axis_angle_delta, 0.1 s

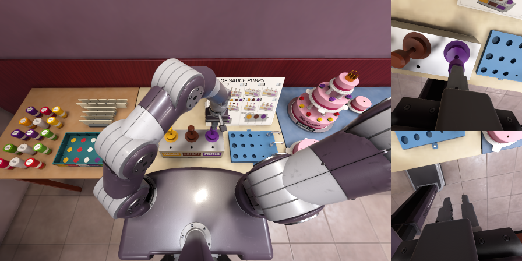R 138 -414 317, 0 0 -100, 0 -100 0, 21. L 383 -90 218, -1 0 -100, 1 -100 0, 0. Base. Head 0 62. Camera 4 -2 884, 47 0 -88, 0 -100 0

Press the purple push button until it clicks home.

right position: 0.1 0.0 0.0; rotation: -0.95 0.32 -0.01 0.1
left position: 0.1 0.0 0.3; gripper: 4.0
base: 0.0 0.0 0.0
